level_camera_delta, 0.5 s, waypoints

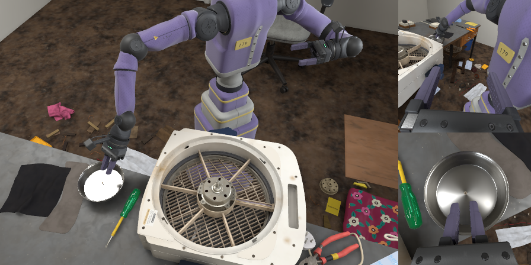R -299 841 518, -41 77 -50, -78 0 63, 15. L 324 614 811, -99 7 -14, -14 -2 99, 68. Camera 1636, 0 78 62, 100 0 0

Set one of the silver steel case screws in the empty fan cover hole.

R480539476 L500500500500500500500
